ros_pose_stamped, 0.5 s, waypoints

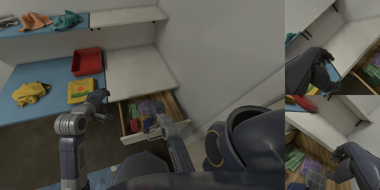R 394 -165 790, 42 0 -91, 91 0 42, 30, tips 15 24 125, 21 70 125, 4 70 125, -13 71 122, -27 73 109. L 440 83 921, 32 -12 -94, -88 32 -34, 63, tips 14 -8 124, 21 -85 126, 4 -86 125, -13 -86 122, -27 -88 109. Base. Head -15 55. Camera 106 -28 1408, 55 -14 -82, -26 -97 -1
right_pose: {position: {x: 0.3944, y: -0.1648, z: 0.7896}, orientation: {x: 0.691, y: 0.690, z: 0.152, w: 0.152}}
right_gripper: {position: 0.0304}
right_thumb: {thumb_x: 0.0146, thumb_y: 0.0244, thumb_z: 0.1247}
right_index: {index_x: 0.0207, index_y: 0.0698, index_z: 0.1253}
right_middle: {middle_x: 0.0042, middle_y: 0.0697, middle_z: 0.1252}
right_ring: {ring_x: -0.0126, ring_y: 0.0708, ring_z: 0.1218}
right_little: {little_x: -0.0273, little_y: 0.0726, little_z: 0.1094}
left_pose: {position: {x: 0.4395, y: 0.0835, z: 0.9210}, orientation: {x: -0.564, y: 0.807, z: -0.142, w: 0.100}}
left_gripper: {position: 0.0627}
left_thumb: {thumb_x: 0.0145, thumb_y: -0.0077, thumb_z: 0.1241}
left_index: {index_x: 0.0212, index_y: -0.0852, index_z: 0.1255}
left_middle: {middle_x: 0.0041, middle_y: -0.0857, middle_z: 0.1252}
left_ring: {ring_x: -0.0128, ring_y: -0.0860, ring_z: 0.1219}
left_little: {little_x: -0.0274, little_y: -0.0879, little_z: 0.1094}
base: {forward: 0.0000, left: 0.0000, turn_left: 0.000}
head: {pan: -0.261, tilt: 0.960}

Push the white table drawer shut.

right_pose: {position: {x: 0.3926, y: -0.1646, z: 0.7904}, orientation: {x: 0.691, y: 0.690, z: 0.153, w: 0.153}}
right_thumb: {thumb_x: 0.0152, thumb_y: 0.0242, thumb_z: 0.1246}
right_index: {index_x: 0.0206, index_y: 0.0700, index_z: 0.1253}
right_middle: {middle_x: 0.0036, middle_y: 0.0696, middle_z: 0.1253}
right_ring: {ring_x: -0.0127, ring_y: 0.0700, ring_z: 0.1211}
right_little: {little_x: -0.0270, little_y: 0.0720, little_z: 0.1090}
left_pose: {position: {x: 0.4366, y: 0.0835, z: 0.9222}, orientation: {x: -0.563, y: 0.807, z: -0.143, w: 0.102}}
left_gripper: {position: 0.0624}
left_thumb: {thumb_x: 0.0145, thumb_y: -0.0078, thumb_z: 0.1242}
left_index: {index_x: 0.0211, index_y: -0.0854, index_z: 0.1255}
left_middle: {middle_x: 0.0041, middle_y: -0.0858, middle_z: 0.1252}
left_ring: {ring_x: -0.0127, ring_y: -0.0861, ring_z: 0.1217}
left_little: {little_x: -0.0273, little_y: -0.0876, little_z: 0.1092}
base: {forward: -0.1241, left: 0.0000, turn_left: 0.000}
